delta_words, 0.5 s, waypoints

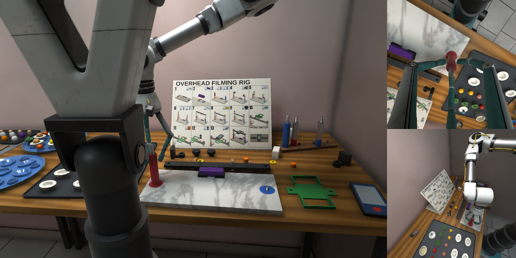R -141 343 676, 0 100 1, -98 0 21, 34, tips 0 -23 200, 21 11 200, -20 12 199. Base. Camera 1253, -2 35 93, 100 5 0

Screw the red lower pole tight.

R right 0 tipaway 0 close 10t500505500i495498500m504498500 B500500500
